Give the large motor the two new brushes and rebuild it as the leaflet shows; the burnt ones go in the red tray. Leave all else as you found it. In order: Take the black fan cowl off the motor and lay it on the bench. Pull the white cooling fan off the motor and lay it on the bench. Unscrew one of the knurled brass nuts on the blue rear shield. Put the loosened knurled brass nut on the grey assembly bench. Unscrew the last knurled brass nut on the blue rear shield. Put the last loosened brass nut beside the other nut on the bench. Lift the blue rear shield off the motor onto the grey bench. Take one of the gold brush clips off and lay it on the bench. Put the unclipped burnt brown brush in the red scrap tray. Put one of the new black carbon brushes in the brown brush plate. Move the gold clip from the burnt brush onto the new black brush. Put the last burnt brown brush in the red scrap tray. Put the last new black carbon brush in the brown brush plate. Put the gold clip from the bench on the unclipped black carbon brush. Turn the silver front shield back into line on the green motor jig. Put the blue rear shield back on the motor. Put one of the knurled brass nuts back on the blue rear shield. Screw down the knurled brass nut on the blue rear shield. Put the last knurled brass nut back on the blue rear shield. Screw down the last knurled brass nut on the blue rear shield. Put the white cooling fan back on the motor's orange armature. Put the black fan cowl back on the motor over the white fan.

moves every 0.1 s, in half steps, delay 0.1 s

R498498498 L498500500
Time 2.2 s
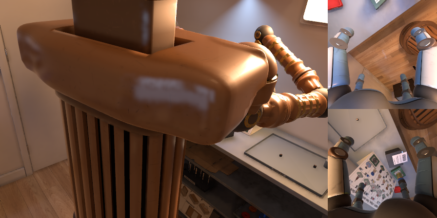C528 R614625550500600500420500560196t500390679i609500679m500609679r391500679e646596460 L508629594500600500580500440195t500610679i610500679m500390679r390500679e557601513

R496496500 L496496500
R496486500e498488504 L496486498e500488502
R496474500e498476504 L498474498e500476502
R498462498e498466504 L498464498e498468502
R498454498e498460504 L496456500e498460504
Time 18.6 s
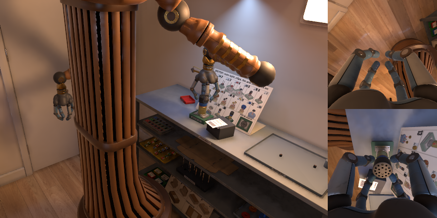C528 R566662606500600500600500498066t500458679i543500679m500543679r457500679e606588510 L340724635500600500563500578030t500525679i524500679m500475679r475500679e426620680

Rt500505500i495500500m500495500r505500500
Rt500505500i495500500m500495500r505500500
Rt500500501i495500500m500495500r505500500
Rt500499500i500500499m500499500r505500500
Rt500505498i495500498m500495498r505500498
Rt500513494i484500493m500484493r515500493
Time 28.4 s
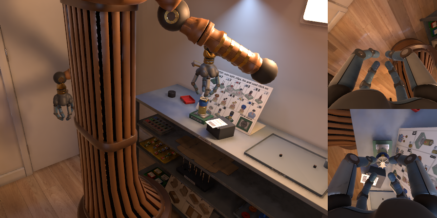C528 R566652606500600500600500499058t500461679i539500679m500539679r461500679e607585510 L340724635500600500563500578030t500525679i524500679m500475679r475500679e426620680

R500530500
R498540500
R498542500
R498534498e496508498
R500522496
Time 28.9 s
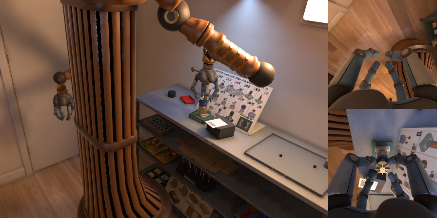C528 R566662607500600500600500499058t500461679i539500679m500539679r461500679e605589510 L340724635500600500563500578030t500525679i524500679m500475679r475500679e426620680

R500510498
hold
hold
Rt500503500i498500500m500498500r502500500
Rt500506500i495500500m500495500r504500500
Rr504500500
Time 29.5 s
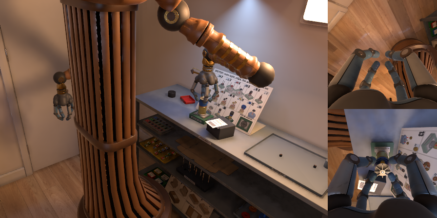C528 R566664607500600500600500499056t500463679i538500679m500538679r462500679e605589510 L340724635500600500563500578030t500525679i524500679m500475679r475500679e426620680

Rt500506500i495500500m500495500r504500500
Ri495500500m500495500r504500500
Rr504500500
Rt500503499i497500499m500497499r502500499
Rt500505497i493500497m500493497r507500497
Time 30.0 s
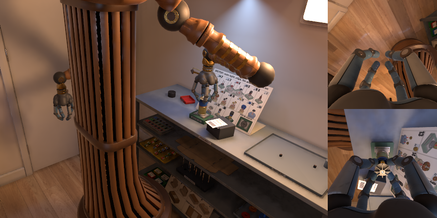C528 R566664607500600500600500499042t500470679i531500679m500531679r468500679e605589510 L340724635500600500563500578030t500525679i524500679m500475679r475500679e426620680

Rt500508497i491500496m500491496r509500496
Rr508500497
Rt500507498i490500496m500489496r509500497
Rt500505498i491500496m500491496r508500497
Rt500503498i494500497m500493497r506500498
Rt500501499i497500499m500496498r502500499
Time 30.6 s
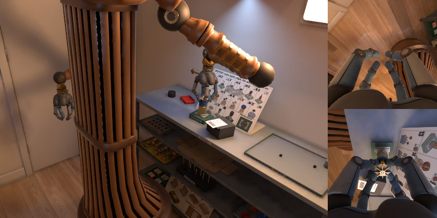C528 R566664607500600500600500499037t500473678i529500678m500529678r471500678e605589510 L340724635500600500563500578030t500525679i524500679m500475679r475500679e426620680

R496498498501500492500i498500500m500498499r501500500
R496500498499500486500t500501500i499500500
R496500498499500490500i498500499m500497499r501500499
R500500498500500496500
Ri499501499m500497499
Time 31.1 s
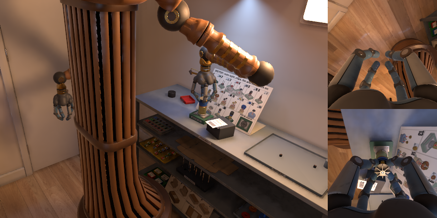C528 R566664607507600500600493499038t500473678i529500678m500530679r470500678e605589512 L340724635500600500563500578030t500525679i524500679m500475679r475500679e426620680

Rt500499500
R500500496500500500500
R502498498501500508500t500501500i498500499m500496498r502501500
R504498498501500516500t500503499i495500498m500493497r505501498
R504498496500500520500t500505498i493500497m500491496r507501497
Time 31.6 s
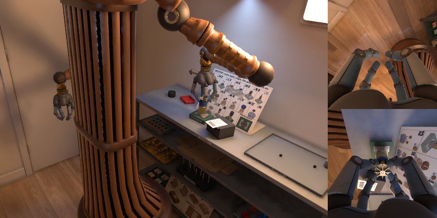C528 R566664607504600500600496499039t500472678i529501678m500530679r470500678e605589511 L340724635500600500563500578030t500525679i524500679m500475679r475500679e426620680

R502498496500500518500t500502499i498500499m500496498r503500499
R500498498501500512500r502500499
Ri497501499
Rt500504498i496501498m499495498r504501498
Rt500505498i495501498m499494498r505501498
